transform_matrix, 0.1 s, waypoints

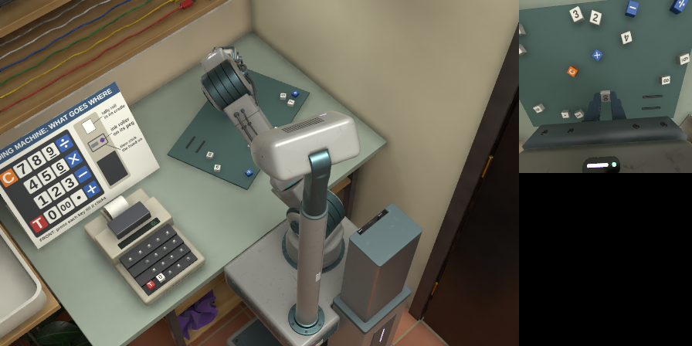R 576 -130 76, 1 0 -100, -37 93 0, 17. Base. Camera -530 623 1674, 45 -35 -82, -65 -76 -3
matrix: -0.929 -0.369 0.008 0.576 -0.369 0.929 0.000 -0.130 -0.007 -0.003 -1.000 0.076; gripper: 0.017
base: 0.000 0.000 0.000

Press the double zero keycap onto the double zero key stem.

matrix: -0.752 -0.659 -0.002 0.494 -0.659 0.752 0.002 -0.004 0.000 0.003 -1.000 0.094; gripper: 0.009
base: 0.001 0.000 0.000
